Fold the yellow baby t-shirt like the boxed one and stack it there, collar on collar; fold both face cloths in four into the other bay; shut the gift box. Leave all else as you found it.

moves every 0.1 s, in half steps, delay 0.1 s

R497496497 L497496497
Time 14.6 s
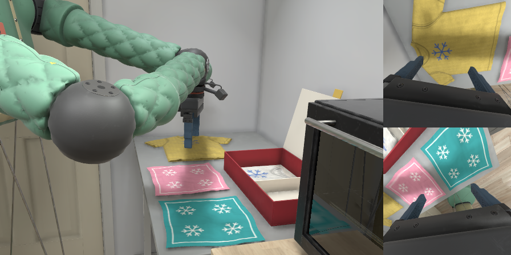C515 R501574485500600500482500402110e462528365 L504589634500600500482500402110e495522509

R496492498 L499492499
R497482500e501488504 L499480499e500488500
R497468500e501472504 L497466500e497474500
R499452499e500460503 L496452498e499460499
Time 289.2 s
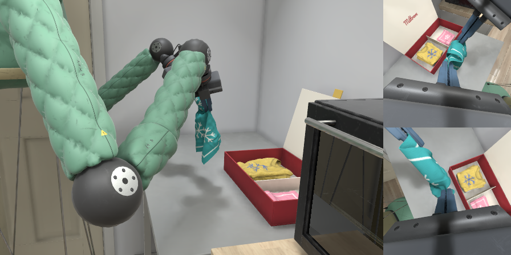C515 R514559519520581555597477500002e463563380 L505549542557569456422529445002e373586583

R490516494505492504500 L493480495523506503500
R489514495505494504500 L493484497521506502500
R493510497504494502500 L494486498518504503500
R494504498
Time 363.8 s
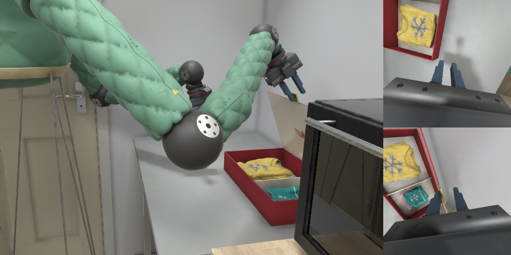C515 R584546517559580513578440517030e498548405 L516584548528595487406526479018e400564625

R478506495
R486502496
hold
hold
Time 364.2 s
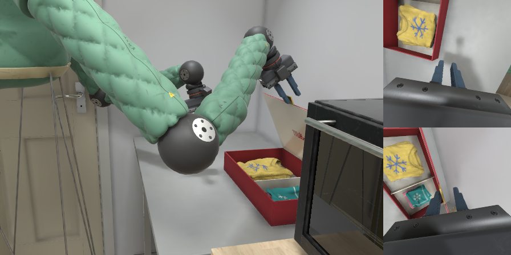C515 R582547516559580513578440517030e497549404 L516584548528595487406526479018e400564625

hold
R490500498500500496500
R482504497
R476506494500500494500
R472508495503500493500
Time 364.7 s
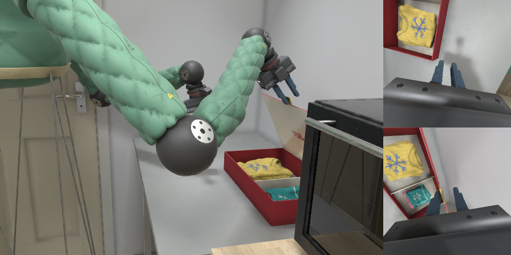C515 R580548516560579512577438517030e495550402 L516584548528595487406526479018e400564625

R468514493503500493500
R468514493501500492500
R466516492502500490500e472520488
R464520493502500490500
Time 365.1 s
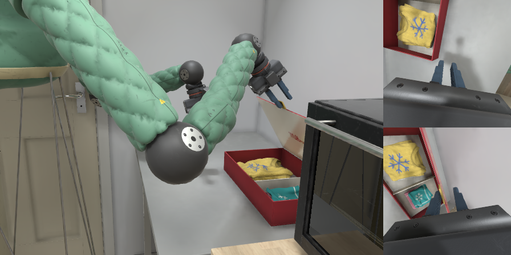C515 R573551514565575514573434516030e489554397 L516584548529595487406526479018e400564625

R464522493502500490500
R466522492502500490500
R468522493502500490500
R470522494502500490500
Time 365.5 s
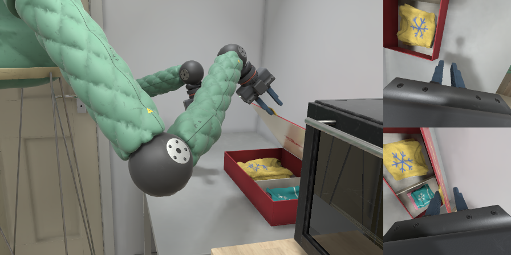C515 R566557513570570515568428515030e482557393 L516584548529595487406526479018e401564625

R468526493503500488500
R470526494503500488500
R470526494503500488500
R472524495503500488500
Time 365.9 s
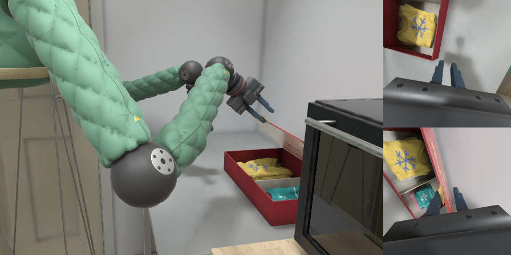C515 R560562511576563516562423513030e475560388 L516584548528595487406526479018e401564625

R472528495501500487500
R474530496501500487500
R474532495504500486500
R474532494504500486500
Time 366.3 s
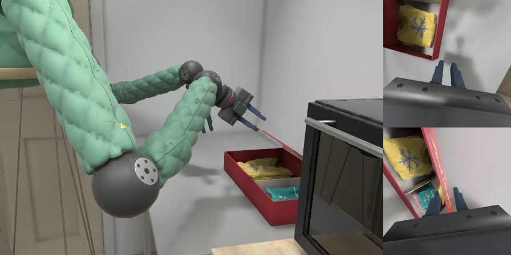C515 R554570510582555517554416512030e468563384 L516584548528595487406526479018e401564625

R476534494503500488500
R478534495503500488500
R480534496503500488500
R482532497503500488500
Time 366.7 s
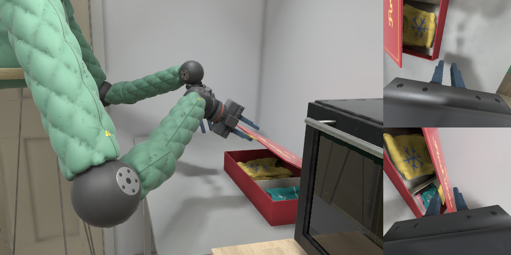C515 R550577509586548518547412510030e460565381 L516584548528595487406526479018e401564625

R482530497503500488500
R484530498501500487500
R486530498502500490500
R488528497502500490500
